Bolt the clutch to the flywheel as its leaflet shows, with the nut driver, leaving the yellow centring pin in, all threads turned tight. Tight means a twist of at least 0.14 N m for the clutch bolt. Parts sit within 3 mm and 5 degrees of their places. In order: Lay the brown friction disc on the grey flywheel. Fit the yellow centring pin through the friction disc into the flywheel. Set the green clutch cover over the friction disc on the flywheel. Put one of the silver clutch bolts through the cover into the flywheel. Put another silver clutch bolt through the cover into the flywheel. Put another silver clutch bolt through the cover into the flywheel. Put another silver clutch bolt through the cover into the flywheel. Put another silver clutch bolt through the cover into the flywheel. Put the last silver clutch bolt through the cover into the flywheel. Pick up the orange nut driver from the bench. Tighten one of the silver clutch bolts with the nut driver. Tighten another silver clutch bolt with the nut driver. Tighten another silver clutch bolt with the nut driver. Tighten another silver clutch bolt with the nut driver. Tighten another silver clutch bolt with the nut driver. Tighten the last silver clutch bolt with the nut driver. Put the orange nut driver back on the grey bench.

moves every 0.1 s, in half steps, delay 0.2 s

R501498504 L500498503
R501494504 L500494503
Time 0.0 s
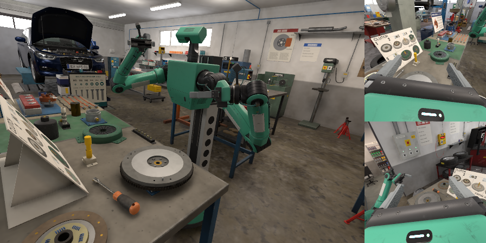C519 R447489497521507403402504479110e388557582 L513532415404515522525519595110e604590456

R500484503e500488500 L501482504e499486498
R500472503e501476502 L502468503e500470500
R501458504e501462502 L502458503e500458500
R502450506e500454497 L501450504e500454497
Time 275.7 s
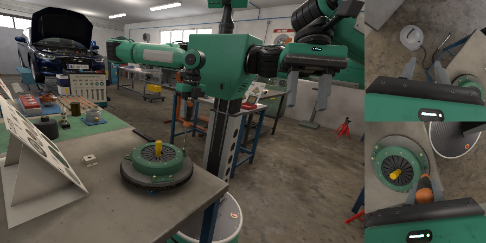C519 R510558425500600501583500556029e429500467 L565519339487587453404500526045e659501378

R504498505498606501500
R504498505497608499500
R504498505497608499500
R505498502497608499500
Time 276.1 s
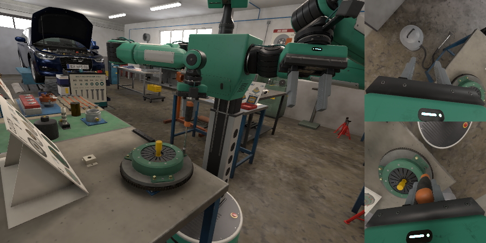C519 R511558425499600501600501496029e430502467 L565520339487587453404500526045e659501378

R504498500499608498500
R504498500499608498500
R504498500497608499500
R503498501497606499500
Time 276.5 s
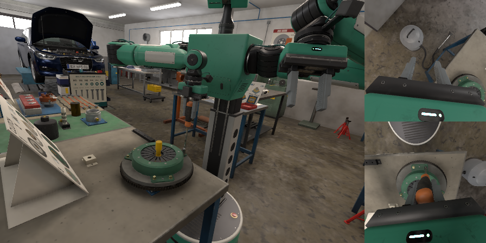C519 R512558425500600501565501424029e430504466 L565519339487587453404500526045e659501378

R502498499497608497500
R501498497498608496500
R501498497499610498500
R501498497497608499500
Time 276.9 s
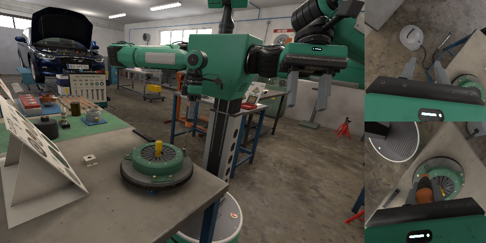C519 R512558424500600500490500401029e431506466 L565519339487587453404500526045e659501378

R500498500497606499500
R498498501497608497500
R497498499497608497500
R497498499497608499500
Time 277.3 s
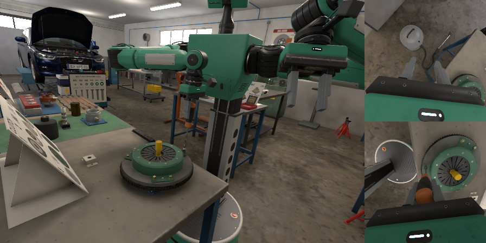C519 R512558423500600500415500448029e431508466 L565519339487587453404500526045e659501378

R498498501497608499500
R496498502497608499500
R495498504497610497500
R495498504495608498500
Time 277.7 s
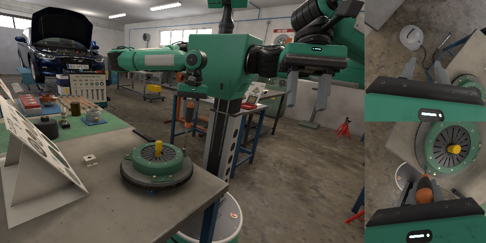C519 R511558423499600500401499516029e431511466 L565519339487587453404500527045e659501378

R497498503497606499500
R497498503497608499500e493486503
R498498505497610499500
R498496505497600499500
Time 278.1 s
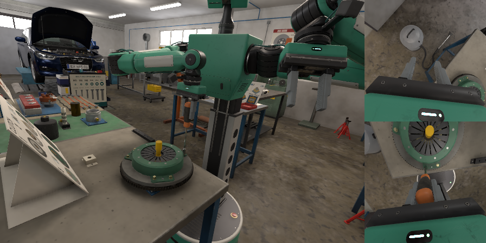C519 R510558423499600500444499583029e431512467 L565519339487587453404500526045e659501378

R500494504497562499500
R499490503
R499486503
R501486502498494501500
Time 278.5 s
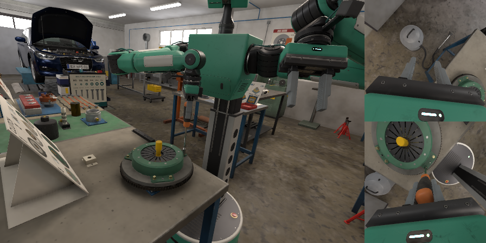C519 R510557424499600501499499600029e430513468 L565519339487587453404500526045e659501378

R501492502500458500500
R501496502500416500500
R502498499500398500500
R502498499500398500500
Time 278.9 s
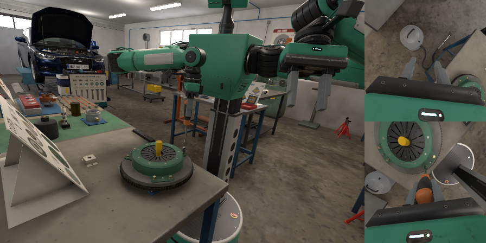C519 R510556423500600500477500597029e430511467 L565519339487587453404500526045e659501378

R503498501501398502500
R503496503501396502500
R505496502502396499500
R505498502502396499500
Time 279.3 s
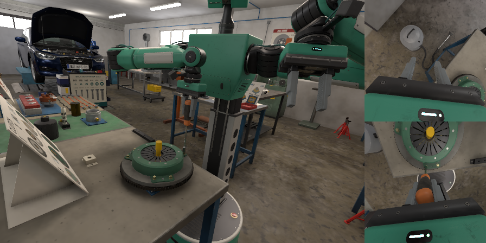C519 R511555423499600500411500545029e430507466 L565519339487587453404500526045e659501378

R504498505500396500500
R504498505500394500500
R504498505500396500500
R505498506502396499500
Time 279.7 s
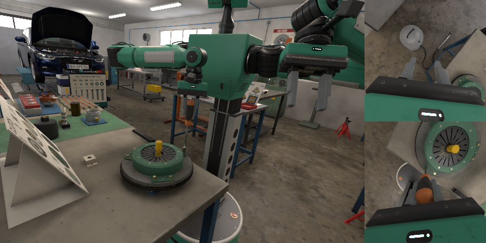C519 R512555423500600500402500478029e431505466 L565519339487587453404500526045e659501378

R503498507502396499500
R501498506500396500500
R500498509500396500500
R500498509500396500500
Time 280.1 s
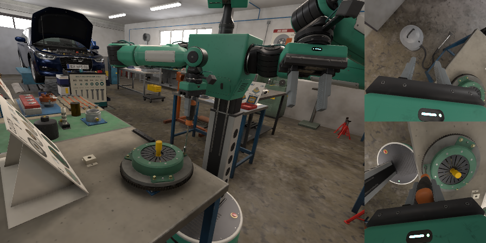C519 R513556423501600500447500415029e430504466 L565519339487587453404500526045e659501378

R499498507500396500500
R499498507501396502500
R496496506503396501500
R496496506503396501500
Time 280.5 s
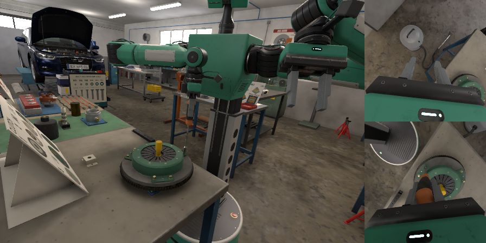C519 R512556424500600500531500405029e430502466 L565519339487587453404500526045e659501378

R496498506500398500500
R496498506500396500500
R495498504502396499500
R495498503503398501500
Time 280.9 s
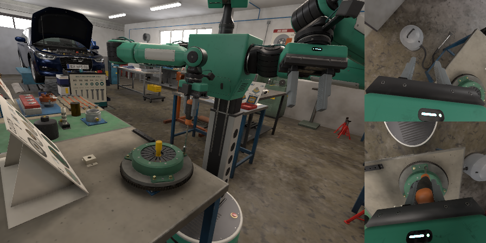C519 R512555425500600500584500446029e429500467 L565520339487587453404500526045e659501378

R495498503501396502500
R496498502500398500500
R496498502500418500500
R496498502500440500500
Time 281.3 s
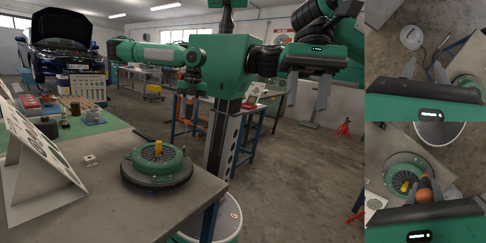C519 R511556425500600501598500521029e429499467 L565519339487587453404500526045e659501378

R499500503500468500500
R501504502
R501508502500498500500
R499510503
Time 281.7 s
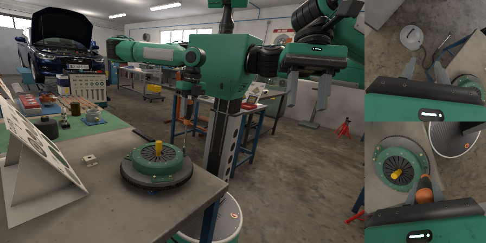C519 R510556425500600501583500555029e429499467 L565519339487587453404500526045e659501378

R500506504
hold
hold
R502498504500546500500
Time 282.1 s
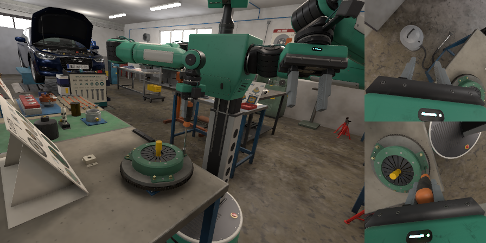C519 R510558425500600501583500556029e429500467 L565519339487587453404500526045e659501378

R504498505498590501500
R505498506497608499500
R504498505497608499500
R505498502499608498500
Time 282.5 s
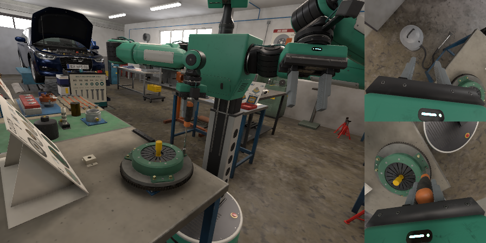C519 R511558425499600501599501516029e429501467 L565519339487587453404500526045e659501378

R505498502499610498500
R505498502499608498500
R504498500499608498500
R504498500499608498500
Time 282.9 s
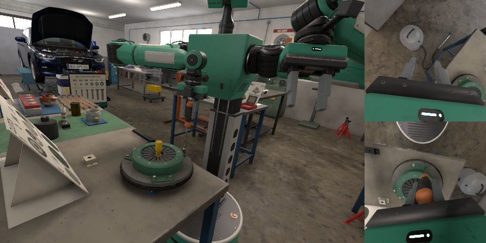C519 R512558425499600501573501431029e430503466 L565520339487587453404500526045e659501378

R504498500497608499500
R504498498497608497500
R501498497497608497500
R501498497497608497500
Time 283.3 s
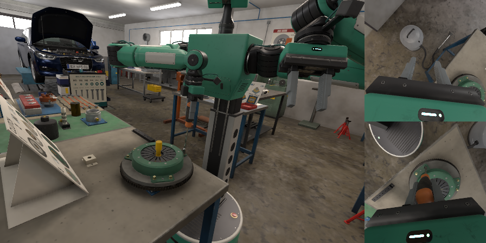C519 R512558424499600501500501400029e431505466 L565519339487587453404500526045e659501378

R499498498497606497500
R499498498497608497500
R499498498497610497500
R497498499497608499500
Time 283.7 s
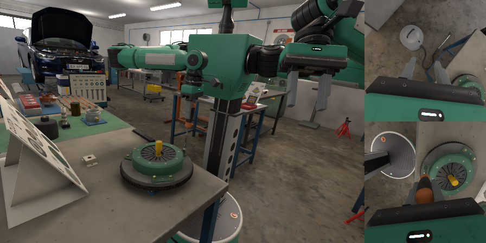C519 R512558423500600500435500424029e431508466 L565519339487587453404500526045e659501378

R497498499497608499500
R496498502497608497500
R496498502497608497500
R495498504497608499500
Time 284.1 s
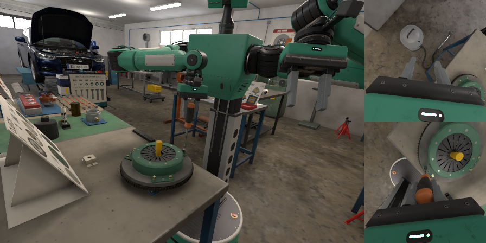C519 R511558422499600501400499496029e431511466 L565519339487587453404500526045e659501378

R497498503497608499500
R498498505497606499500
R498498505497606499500e496492502
R496498506497608499500e489480505
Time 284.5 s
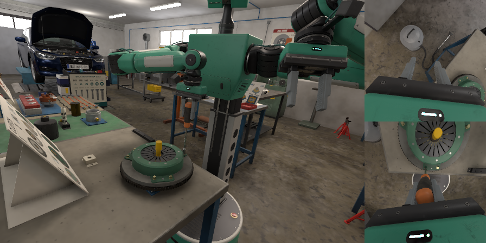C519 R510558423499600500436499577029e431514467 L565519339487587453404500526045e659501378

R496496506497602499500
R500494504497562499500
R500488504498522501500
R501486502
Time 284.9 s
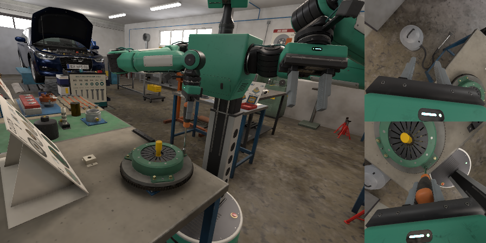C519 R510558424499600500496499600029e430512468 L565519339487587453404500526045e659501378

R501488502497494499500
R501492502500456500500
R500496500502416499500
R502498499502400499500
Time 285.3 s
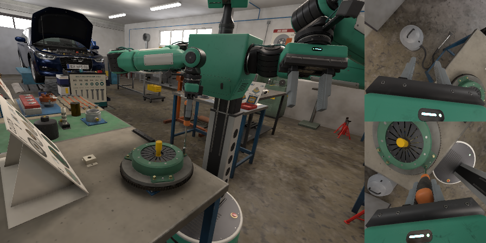C519 R510556423499600499493501600029e430511467 L565520339487587453404500526045e659501378

R502498499500398500500
R503496501500396500500
R505496502500396500500
R505498502500396500500
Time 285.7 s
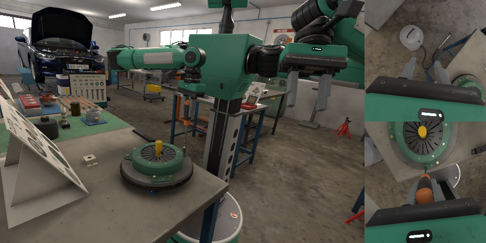C519 R510556423500600500427500569029e430508467 L565520339487587453404500526045e659501378

R503498503500396500500
R503498503500398500500
R504498505500396500500
R505498506500396500500
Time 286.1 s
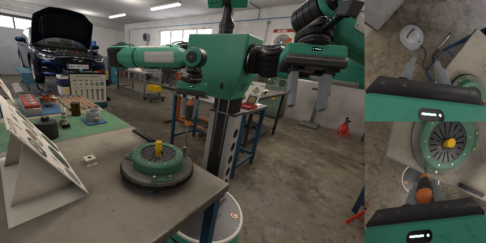C519 R511556422500600500400500497029e430506466 L565519339487587453404500526045e659501378

R505498506500396500500
R503498507501396502500
R502498508503396501500
R501498506502396499500
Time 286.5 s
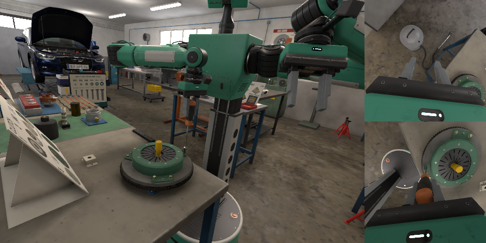C519 R513556423500600500438500421029e431504466 L565519339487587453404500526045e659501378

R499498507500398500500
R500498509500396500500
R499496507502396499500
R497496508503396501500
